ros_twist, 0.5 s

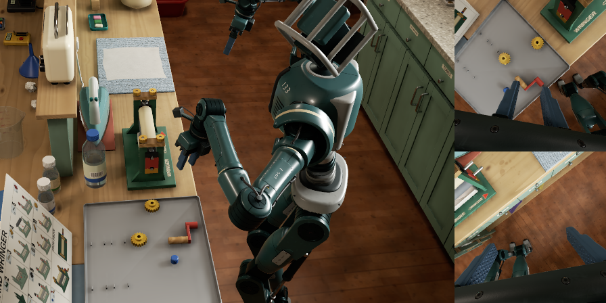R 357 -289 1193, 26 1 -97, 0 -100 -1, 110. L 351 292 1127, 27 1 -96, -55 -82 -16, 34. Base. Camera 54 1543 2286, 11 -75 -65, -97 -22 9

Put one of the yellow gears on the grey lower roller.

right_twist: {linear: {x: 0.000, y: 0.000, z: 0.000}, angular: {x: 0.00, y: 0.00, z: 0.00}}
right_gripper: {position: 0.110}
left_twist: {linear: {x: 0.000, y: -0.001, z: 0.000}, angular: {x: 0.00, y: 0.00, z: 0.00}}
left_gripper: {position: 0.034}
cmd_vel: {linear: {x: -0.022, y: 0.062}, angular: {z: 0.605}}
